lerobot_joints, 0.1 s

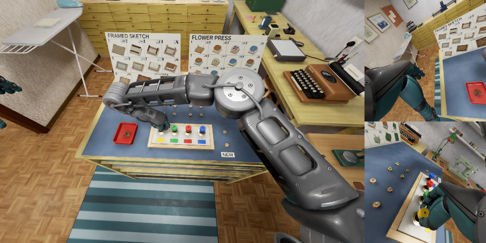R joints 103 2 -113 66 -68 113 1, 521 -49 944, 1 0 -100, -53 -85 0, 19, tips 13 28 124, 24 62 126, 6 63 125, -11 43 56. L joints 99 53 -61 98 75 -98 40, 560 272 1213, 0 0 -100, -100 0 0, 96, tips 15 12 123, 21 -106 124, 4 -106 125, -13 -107 122. Torso joints 521. Base. Head -24 58. Camera 223 -28 1431, 49 -22 -85, -41 -91 0
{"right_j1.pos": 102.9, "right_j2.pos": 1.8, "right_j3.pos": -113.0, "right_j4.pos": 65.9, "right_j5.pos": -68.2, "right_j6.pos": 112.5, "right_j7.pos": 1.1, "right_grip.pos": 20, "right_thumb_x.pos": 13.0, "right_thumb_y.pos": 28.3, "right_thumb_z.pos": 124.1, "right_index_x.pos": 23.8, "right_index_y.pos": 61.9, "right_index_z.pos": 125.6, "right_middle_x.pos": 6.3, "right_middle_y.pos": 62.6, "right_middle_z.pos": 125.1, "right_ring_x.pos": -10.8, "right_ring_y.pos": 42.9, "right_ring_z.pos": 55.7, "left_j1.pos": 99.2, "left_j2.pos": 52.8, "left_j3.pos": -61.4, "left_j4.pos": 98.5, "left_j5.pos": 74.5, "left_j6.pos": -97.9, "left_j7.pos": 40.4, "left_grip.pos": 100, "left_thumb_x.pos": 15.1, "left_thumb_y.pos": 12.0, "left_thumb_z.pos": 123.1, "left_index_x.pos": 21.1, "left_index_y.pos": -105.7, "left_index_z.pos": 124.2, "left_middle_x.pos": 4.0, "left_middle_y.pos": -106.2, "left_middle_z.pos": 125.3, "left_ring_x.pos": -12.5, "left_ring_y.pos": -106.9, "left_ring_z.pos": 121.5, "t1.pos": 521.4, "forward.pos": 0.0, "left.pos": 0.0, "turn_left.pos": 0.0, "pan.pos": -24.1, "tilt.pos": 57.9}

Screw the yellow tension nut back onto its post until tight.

{"right_j1.pos": 99.4, "right_j2.pos": 2.6, "right_j3.pos": -110.6, "right_j4.pos": 56.8, "right_j5.pos": -56.8, "right_j6.pos": 113.3, "right_j7.pos": 23.0, "right_grip.pos": 5, "right_thumb_x.pos": 18.2, "right_thumb_y.pos": 49.5, "right_thumb_z.pos": 117.7, "right_index_x.pos": 21.7, "right_index_y.pos": 49.8, "right_index_z.pos": 121.6, "right_middle_x.pos": 5.7, "right_middle_y.pos": 52.1, "right_middle_z.pos": 120.4, "right_ring_x.pos": -10.8, "right_ring_y.pos": 42.9, "right_ring_z.pos": 55.6, "left_j1.pos": 99.2, "left_j2.pos": 52.9, "left_j3.pos": -61.4, "left_j4.pos": 98.4, "left_j5.pos": 74.5, "left_j6.pos": -97.9, "left_j7.pos": 40.4, "left_grip.pos": 100, "left_thumb_x.pos": 15.1, "left_thumb_y.pos": 12.0, "left_thumb_z.pos": 123.1, "left_index_x.pos": 21.1, "left_index_y.pos": -105.7, "left_index_z.pos": 124.2, "left_middle_x.pos": 4.0, "left_middle_y.pos": -106.2, "left_middle_z.pos": 125.3, "left_ring_x.pos": -12.5, "left_ring_y.pos": -106.9, "left_ring_z.pos": 121.5, "t1.pos": 521.5, "forward.pos": 0.0, "left.pos": 0.0, "turn_left.pos": 0.0, "pan.pos": -24.1, "tilt.pos": 57.8}
